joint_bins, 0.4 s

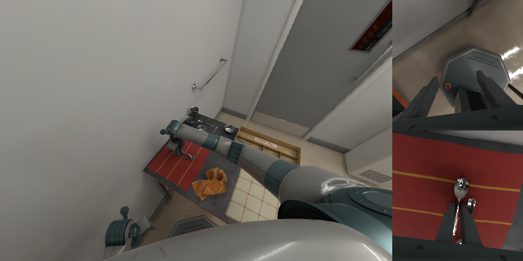R joints 43 7 -62 77 40 -94 7, 580 3 819, 0 0 -100, 75 -66 0, 13. L joints -34 5 -6 133 3 -100 34, 195 222 775, -1 -3 -100, 44 -90 2, 83. Torso joints 869. Base. Head -12 50. Camera 128 -15 1590, 62 -13 -77, -21 -98 0

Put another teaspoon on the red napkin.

130 129 130 134 130 122 130 26 128 128 128 128 128 128 128 165 128 128 128 128 128 128
